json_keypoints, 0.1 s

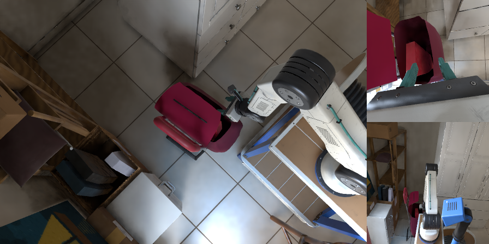R 314 -483 673, 15 -46 -88, -98 -17 -7, 52. Camera 639 -394 2151, -11 -11 -99, -70 71 0
{"arm": {"points": [296.2, -427.7, 778.0, 349.3, -476.7, 675.6, 278.1, -489.2, 670.3]}}

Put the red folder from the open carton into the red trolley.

{"arm": {"points": [266.2, -422.6, 806.9, 319.2, -471.6, 704.4, 248.0, -484.1, 699.2]}}
